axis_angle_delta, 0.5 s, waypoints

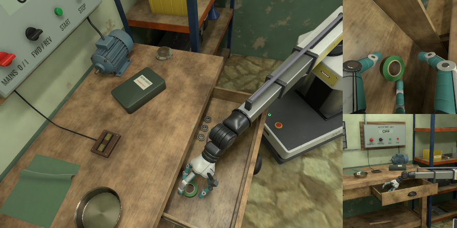R 951 327 36, 69 25 -68, 61 -70 37, 89, tips 0 -53 147, 45 26 146, -45 26 146. Camera 986 578 882, -10 -58 -81, -92 37 -15

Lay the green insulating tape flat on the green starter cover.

position: 0.5 0.2 -0.3; rotation: -0.34 0.94 0.00 1.3; gripper: 8.9; thumb: 0.0 0.0 0.0; index: 0.0 0.1 0.1; middle: 0.0 0.1 0.1
